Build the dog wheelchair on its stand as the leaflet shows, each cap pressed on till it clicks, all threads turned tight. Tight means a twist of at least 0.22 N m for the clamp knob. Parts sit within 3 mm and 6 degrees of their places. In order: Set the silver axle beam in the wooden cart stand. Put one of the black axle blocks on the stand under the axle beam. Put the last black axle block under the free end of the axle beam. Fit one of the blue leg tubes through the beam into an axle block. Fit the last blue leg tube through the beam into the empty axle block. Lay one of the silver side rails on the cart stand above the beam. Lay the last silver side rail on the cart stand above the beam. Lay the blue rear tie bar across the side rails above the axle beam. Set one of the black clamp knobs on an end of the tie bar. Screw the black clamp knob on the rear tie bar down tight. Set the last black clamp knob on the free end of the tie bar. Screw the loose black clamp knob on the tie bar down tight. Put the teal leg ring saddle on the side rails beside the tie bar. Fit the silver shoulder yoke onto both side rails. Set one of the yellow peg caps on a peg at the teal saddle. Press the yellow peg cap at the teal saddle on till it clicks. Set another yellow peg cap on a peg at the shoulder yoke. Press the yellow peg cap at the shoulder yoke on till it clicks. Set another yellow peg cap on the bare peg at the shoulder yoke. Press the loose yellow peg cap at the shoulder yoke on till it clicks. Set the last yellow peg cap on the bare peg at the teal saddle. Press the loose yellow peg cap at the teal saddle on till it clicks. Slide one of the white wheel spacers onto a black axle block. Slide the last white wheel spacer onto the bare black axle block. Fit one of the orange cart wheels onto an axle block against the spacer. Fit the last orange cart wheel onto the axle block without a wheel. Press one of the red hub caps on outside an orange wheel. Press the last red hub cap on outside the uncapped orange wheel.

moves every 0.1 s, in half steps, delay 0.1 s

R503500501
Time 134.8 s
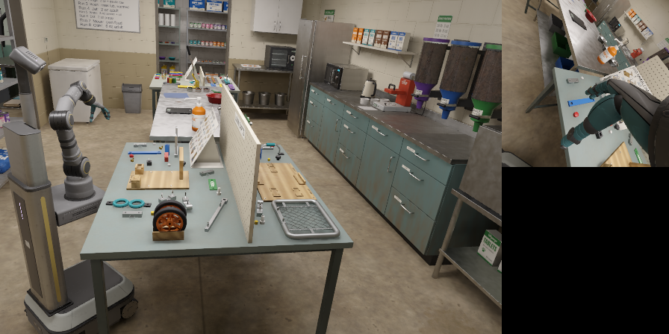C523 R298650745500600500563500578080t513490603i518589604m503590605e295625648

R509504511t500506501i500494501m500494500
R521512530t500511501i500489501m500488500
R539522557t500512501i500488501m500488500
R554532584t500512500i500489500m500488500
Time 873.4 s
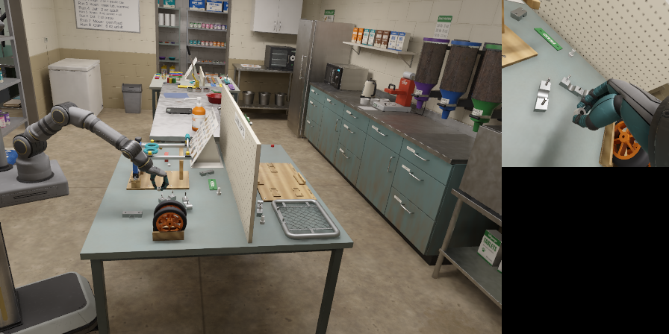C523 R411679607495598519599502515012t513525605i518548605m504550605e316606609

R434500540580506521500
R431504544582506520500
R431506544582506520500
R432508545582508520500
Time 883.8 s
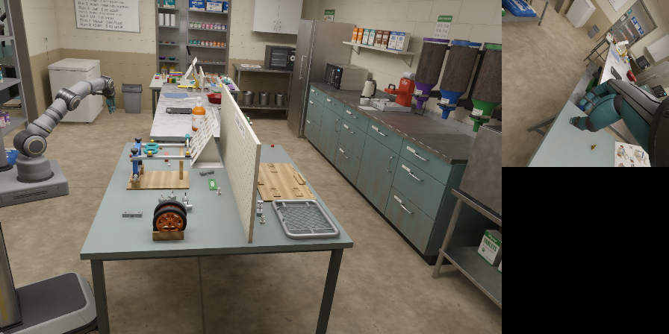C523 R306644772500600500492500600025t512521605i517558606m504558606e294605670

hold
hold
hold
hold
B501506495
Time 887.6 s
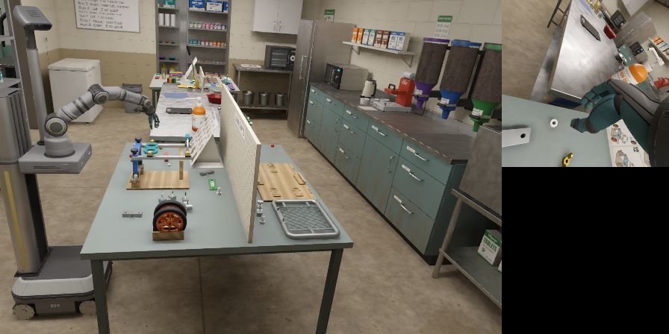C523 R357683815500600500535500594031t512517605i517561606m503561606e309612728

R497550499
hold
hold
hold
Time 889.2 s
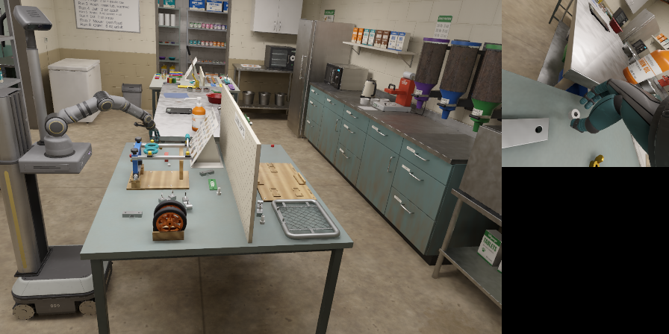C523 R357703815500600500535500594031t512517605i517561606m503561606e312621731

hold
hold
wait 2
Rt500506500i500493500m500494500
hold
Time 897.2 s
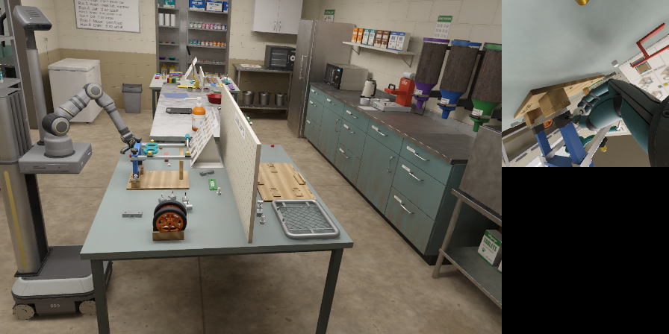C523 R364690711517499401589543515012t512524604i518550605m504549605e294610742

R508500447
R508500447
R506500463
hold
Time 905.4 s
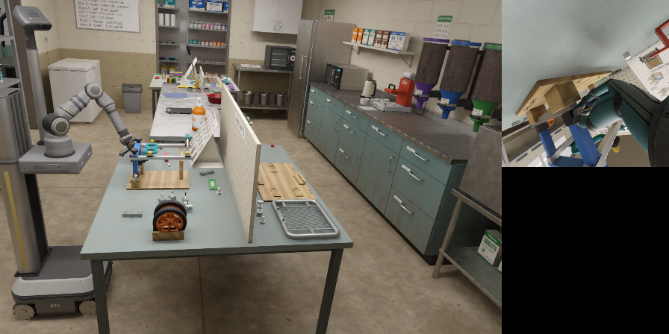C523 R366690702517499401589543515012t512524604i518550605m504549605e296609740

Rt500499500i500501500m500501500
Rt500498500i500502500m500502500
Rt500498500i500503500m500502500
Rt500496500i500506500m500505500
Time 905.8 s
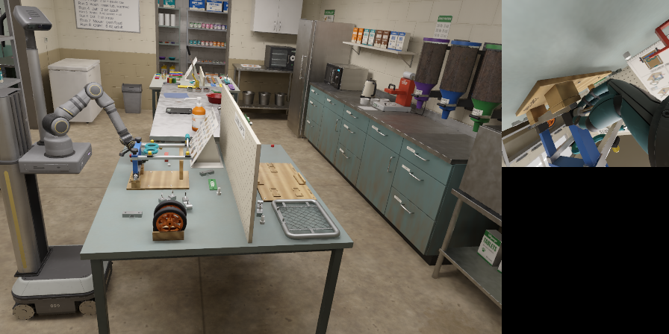C523 R366690702517499401589543515016t512522604i518551605m504551605e296609740

Rt501498500i500508500m500507500
Rt501500500
Ri500502500
R500498500t500501500
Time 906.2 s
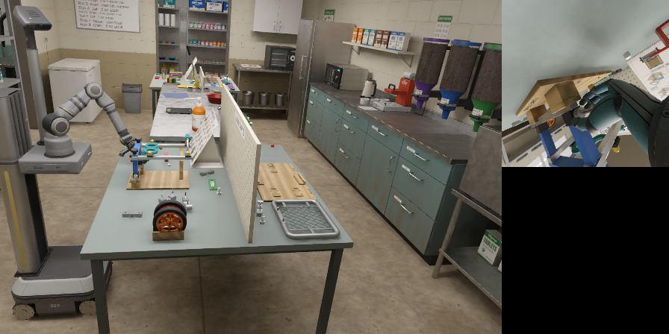C523 R366690702517499401589543515025t513520604i518558605m504557605e296609740

R499498518
R493498542
R491498562
R489492572
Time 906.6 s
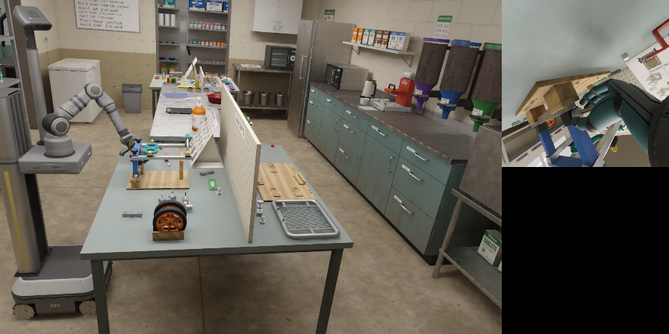C523 R365690704517500401589543515025t513521604i518558605m504558605e295609740

R490462560
R493424540
R497386519
R500362504
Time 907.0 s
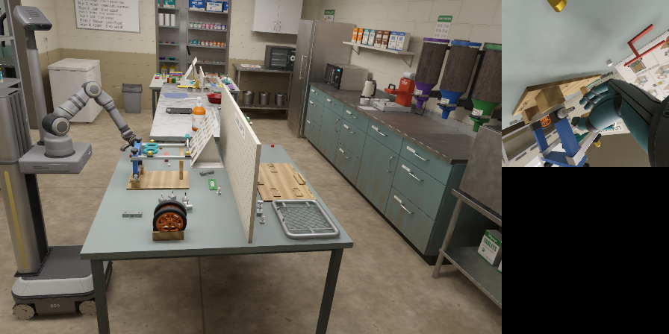C523 R363683715517500401589543515025t513521604i518558605m504558605e290603739

R499350498
R500346496
R507360486506508498500
R517378473512518497500
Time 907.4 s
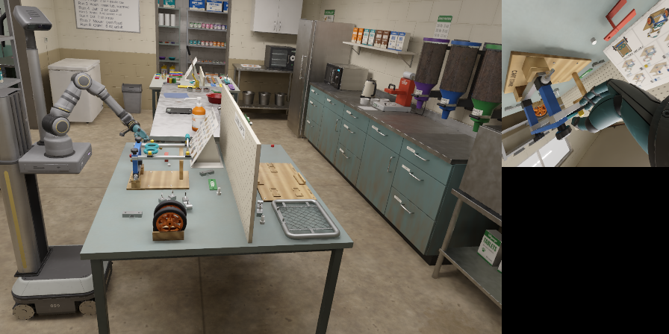C523 R363659716517500401589543516025t513521604i518558605m504558605e282591727

R528412462524534496500
R535442455536548494500
R541468446546558492500
R545482440550564490500
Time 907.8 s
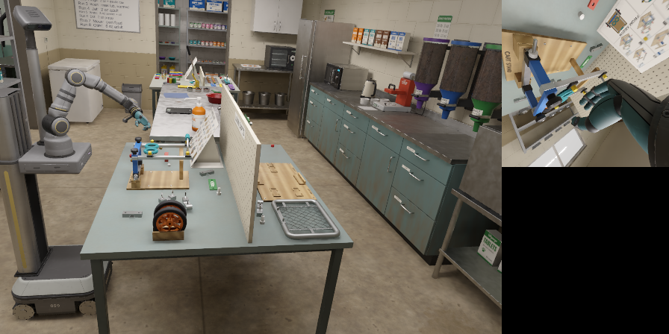C523 R367645710498514401592539504025t513521604i518558605m504558605e283590723

R545488436552564489500
R546492433552564489500
R545494431549564482500
R544494430546564475500
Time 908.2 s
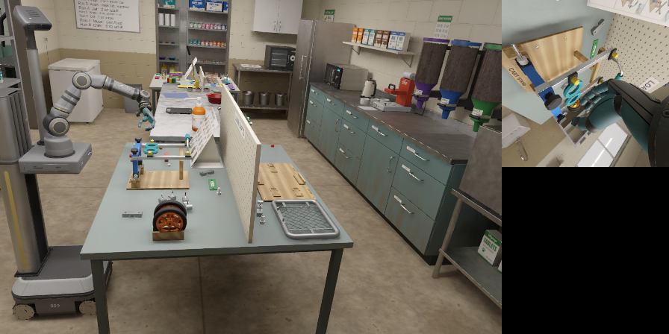C523 R373644700465543417591536480025t513521604i518558605m504558605e294595721

R543494430540564466500
R543494430537564463500
R540494429535564459500
R540494429535564459500
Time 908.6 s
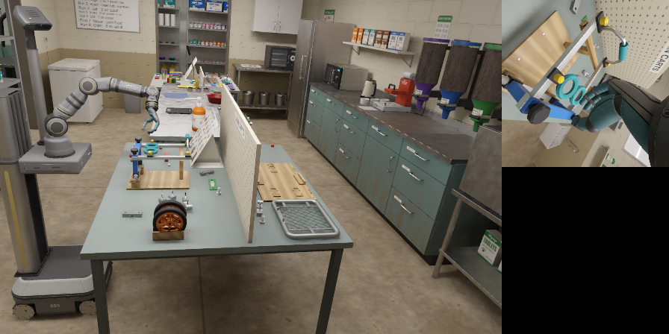C523 R379644691450564442586529458025t513521604i518558605m504558605e302599718

R537494428532564457500
R535494429527564456500
R534496432519564453500
R533496432512564450500
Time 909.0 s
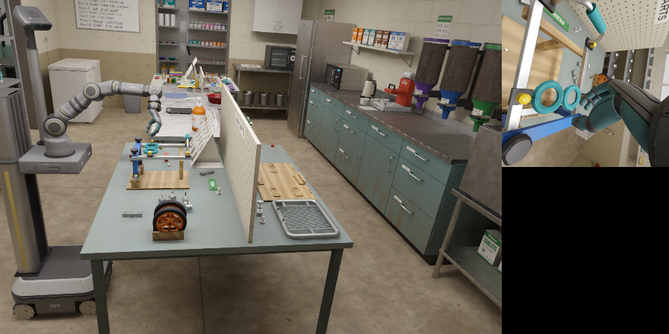C523 R386644680454586478569519430025t513521604i518558605m504558605e311606709

R533496434506564448500
R531496435504564446500
R530498438503562449500
R529498440502558452500
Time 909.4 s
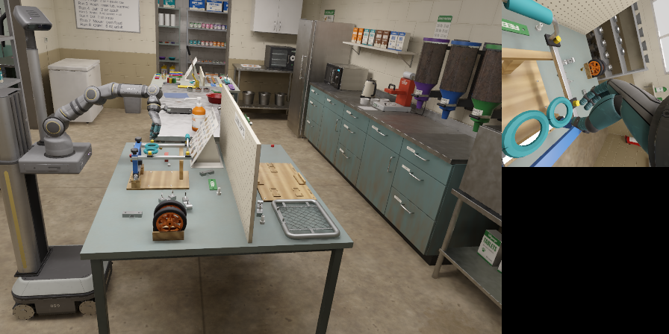C523 R392644670477597496542506410025t513521604i518558605m504558605e313608704

R524498453501548461500
R518498464500536470500
R511500480501522482500
R504500490
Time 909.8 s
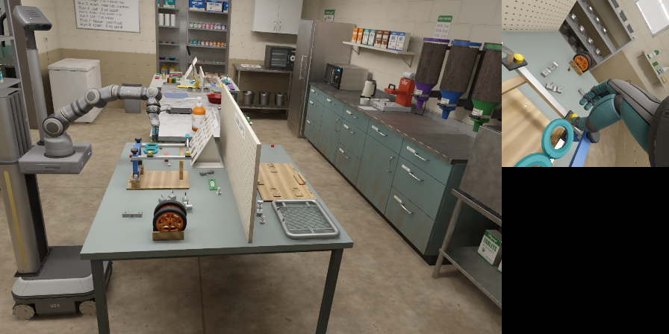C523 R397644662498600500518500402025t513521604i518558605m504558605e314610702

hold
hold
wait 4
R498498501
hold
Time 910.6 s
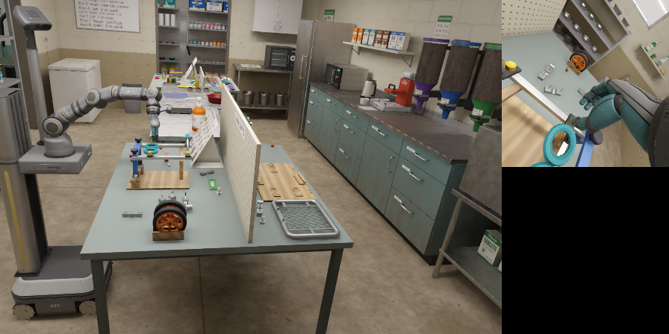C523 R397644662500600500515500401025t513521604i518558605m504558605e315610702

hold
hold
hold
B501496500
B502488500
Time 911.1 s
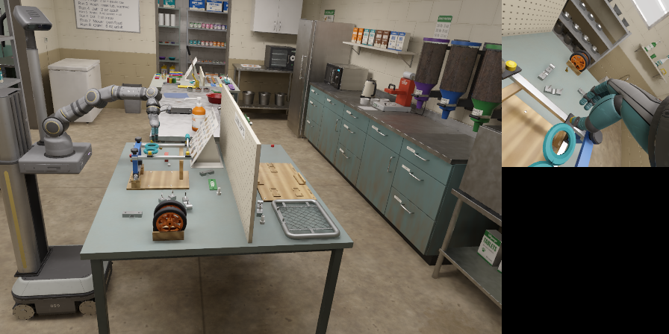C523 R397643662500600500515500401025t513521604i518558605m504558605e315610702

B503478501
R501502493500500500500 B504468501
B506459501
B507451501
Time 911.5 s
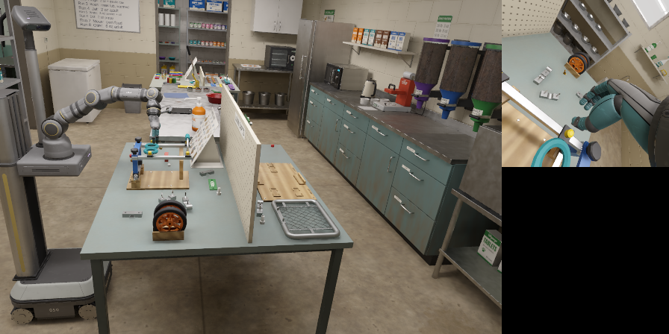C523 R401643650500600500515500401025t513521604i518558605m504558605e318610690

B509444501
B509438501
B510433502
B510430502
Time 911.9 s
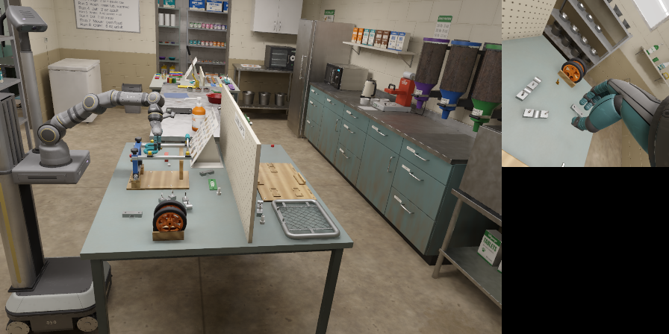C523 R409644626500600500516500401025t513521604i518558605m504558605e326610666

B511429502
B510430502
B510432502
B510435501
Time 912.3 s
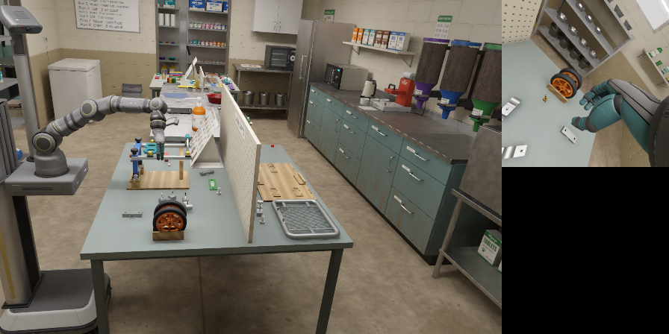C523 R418644599500600500516500401025t513521604i518558605m504558605e335610638

B509440501
B508446501
R499498503 B507453501
B506461501
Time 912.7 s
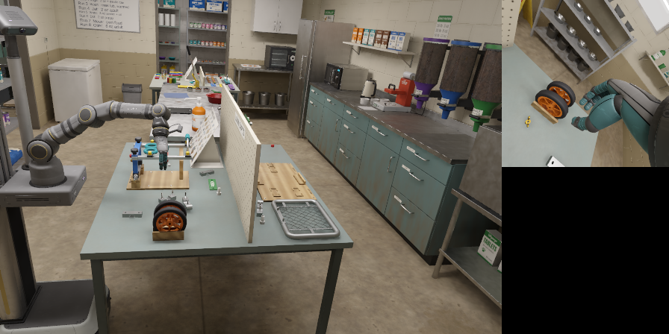C523 R425644579500600500516500401025t513521604i518558605m504558605e340610621

B504471501
B503481501
B501491500
hold
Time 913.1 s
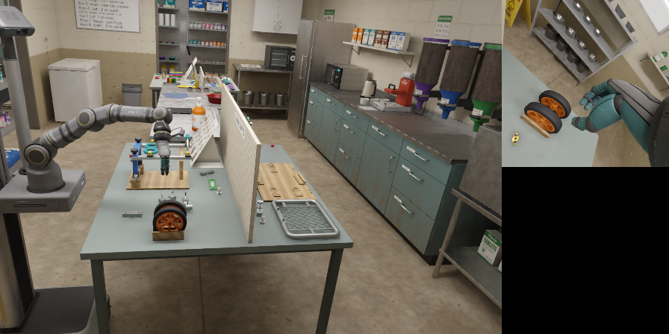C523 R428644568500600500517500401025t513521604i518558605m504558605e345610608

hold
hold
hold
R507522495t500498500i500502500m500502500
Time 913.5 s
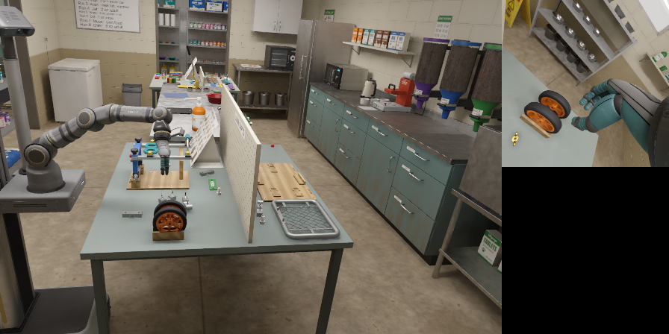C523 R428644569500600500517500401025t513521604i518558605m504558605e345610608

R512546493t500492500i500507500m500508500
R519576488
R524590484
R522582484t500498500
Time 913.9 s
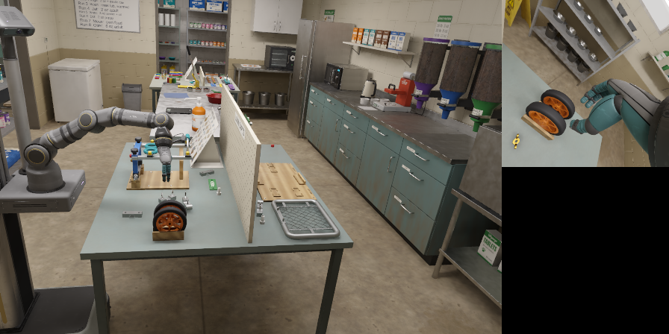C523 R431653567500600500517500401039t513514604i518565605m504565605e347613608

R517566489
R510538494
hold
R502506499
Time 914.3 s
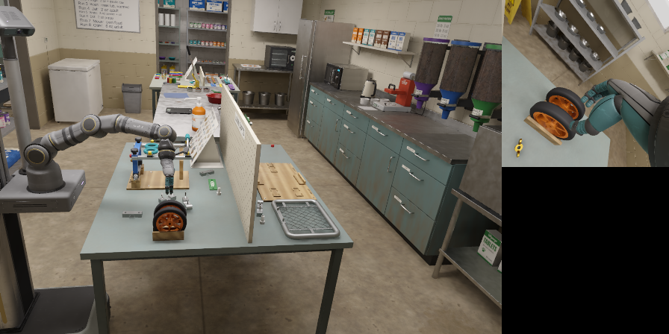C523 R433662566500600500517500401040t513513604i518565605m504566605e349616607

hold
hold
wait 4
R499520498
R499540498
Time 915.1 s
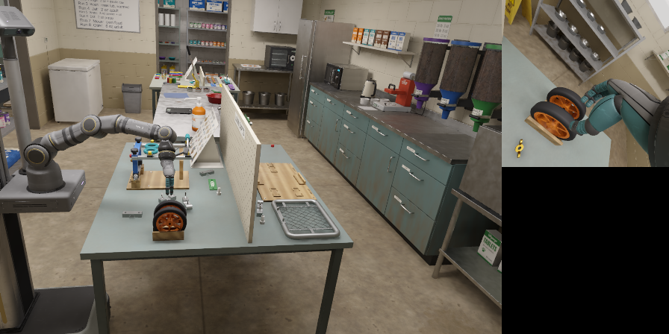C523 R433662566500600500517500401040t513513604i518565605m504566605e349616607

R499554498
R500556500
R500552500
R498546501
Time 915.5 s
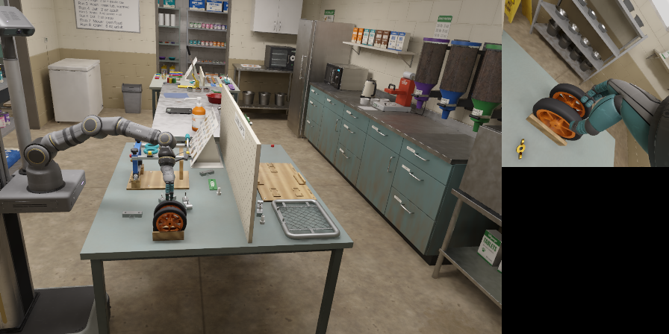C523 R433671566500600500517500401040t513513604i518565605m504566605e349618608

R499532498
R499516498
hold
hold
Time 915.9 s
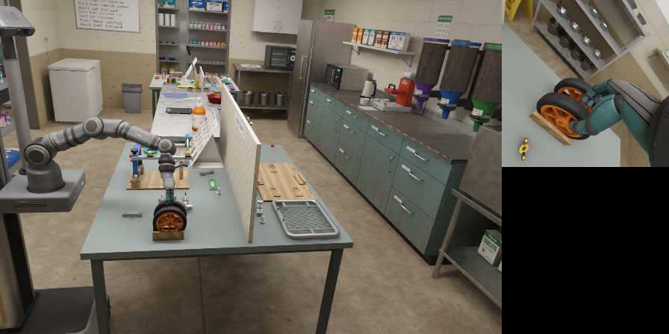C523 R433676566500600500517500401040t513513604i518565605m504566605e350618609

hold
Rt500503500i500498500m500497500
R500500500t500506500i500495500m500495500
Rm500495500
Rt500505500i500496500m500495500
Rt500504500i500496500m500495500
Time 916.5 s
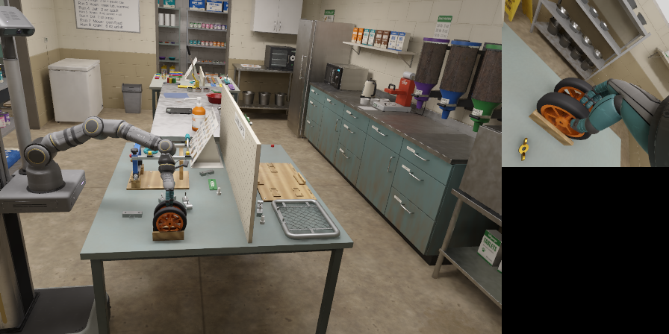C523 R433676566500600500517500401030t513518604i518561605m504561605e350618609

Rt500504500i500496500m500495500
Rt500504500i500496500m500495500
Rt500504500i500496500m500495500
Rt500499500i500496500m500500499
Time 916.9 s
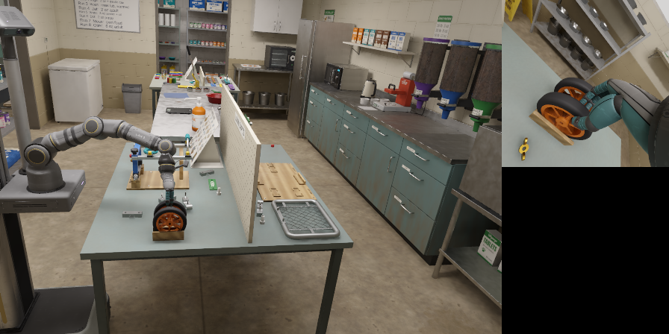C523 R433676566500600500517500401022t513522605i518556605m504556606e350618609

Rt500504499i500499500m500499499
Rt501512497i500496499m500496499
Rt502519494i499492497m500494498
Rt502519494i499489496m500493497
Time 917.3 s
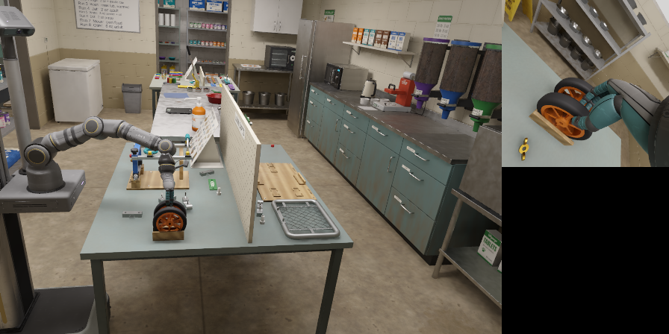C523 R433676566500600500517500401020t513523604i518555605m504555605e350618609

Ri499488496m500492497
hold
hold
R500474500i500489497
R500452500
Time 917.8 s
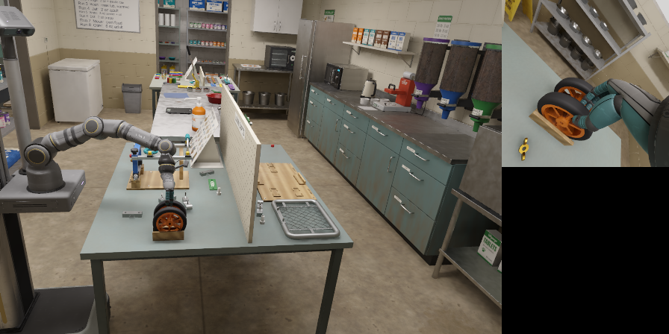C523 R433676566500600500517500401019t513523604i517555605m503555605e350618609

R497430499
R493420499
R483406501
R468392502
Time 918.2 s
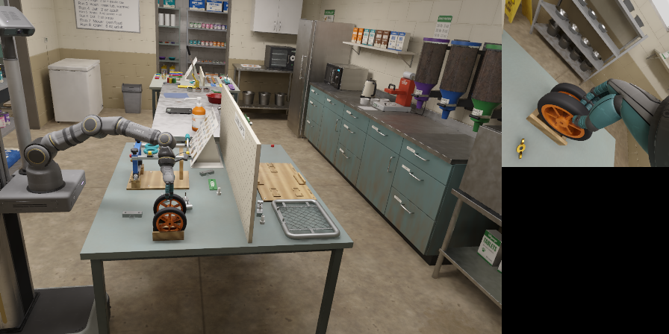C523 R432665566500600500517500401019t513523604i518555605m503555605e348615608

R456376503
R448366504
R443362504
R442360507
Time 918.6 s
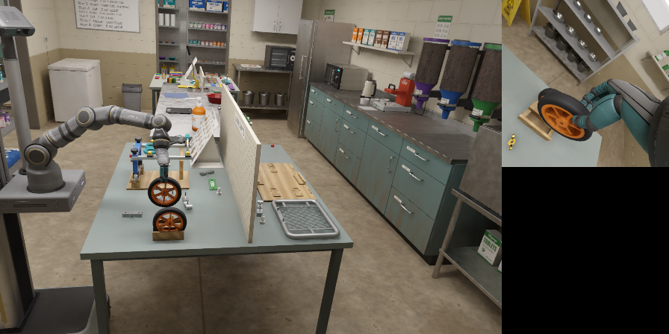C523 R426645566500600500517500401019t513523604i518555605m503555605e341605609

R444360510t500518494
R448364520501502497500
R466390553500512485500
R485422589498522468500
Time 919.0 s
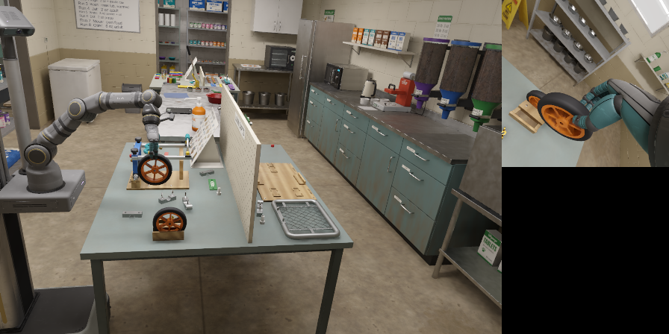C523 R417623568501600500516500401019t512523604i518555605m503555605e335599609

R505458621497530456500
R518482638496534450500
R526496645497536447500
R530502646498536449500
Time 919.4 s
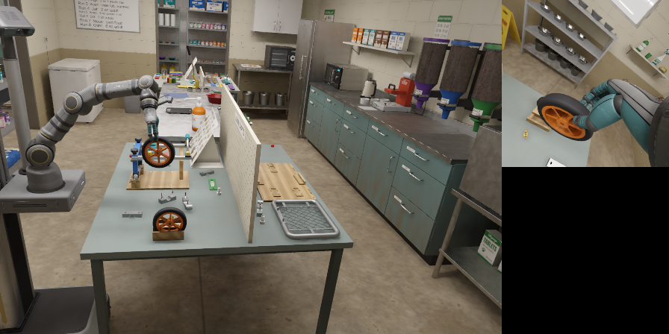C523 R418615587525597496499496400019t512523604i518555605m503555605e329595619

R530502639499534451500
R526502626499532455500
R520502596500524463500
R513502568500518474500
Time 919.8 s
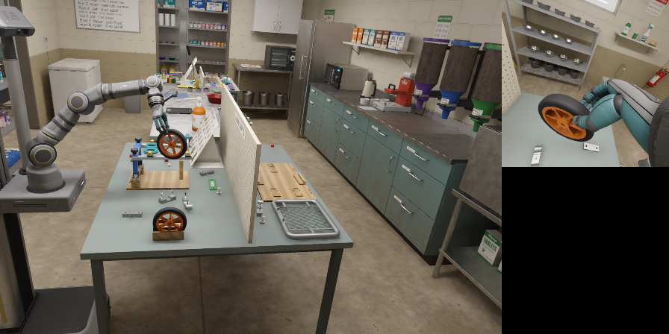C523 R423615607546588489481498402019t512523604i518555605m503555605e329599626

R506500536
hold
R502498504
hold
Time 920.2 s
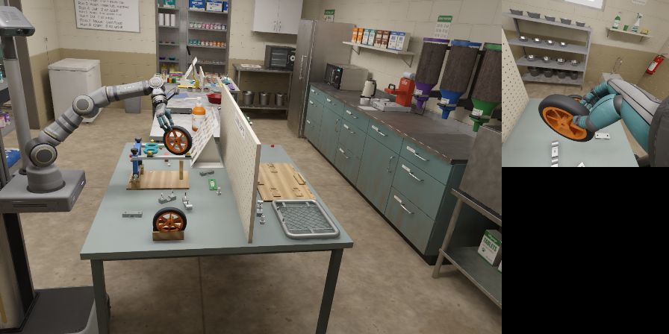C523 R425615616555582485474500404019t512523604i518555605m503555605e331602630

hold
hold
B498504504
R501500497499500498500 B492515517
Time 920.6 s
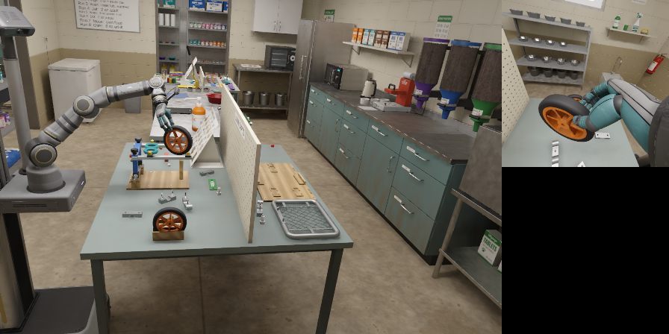C523 R425615617555582485474500404019t512523604i518555605m503555605e332603630

R498498501 B484529533
B477539545
B475542548
B478538543
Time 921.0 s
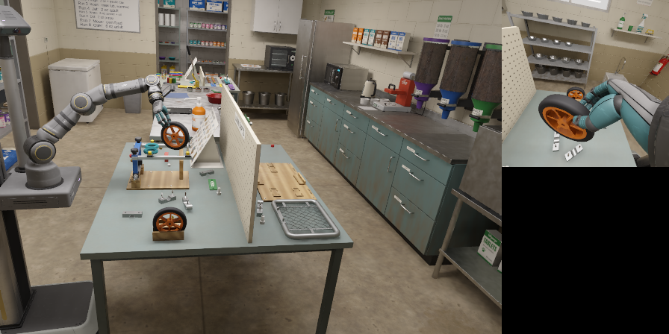C523 R416616637556582489482500402019t512523604i518555605m503555605e321602644

B485527530
B494513515
B500512514
B503524526
